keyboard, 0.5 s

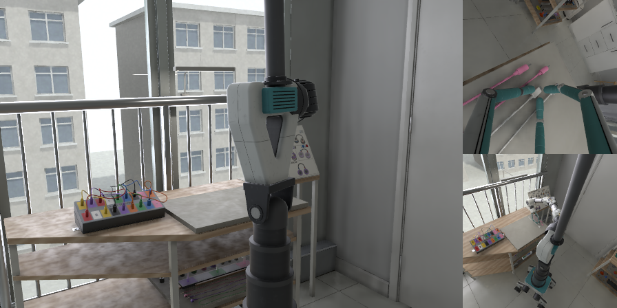R 167 487 1694, 38 70 -60, -54 -35 -76, 19, tips 0 -18 199, 13 7 199, -13 7 199. Base. Camera 533, 0 18 98, 100 1 0

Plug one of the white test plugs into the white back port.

> d1 f6 s1 z3 index -1 0 0 middle 1 0 0
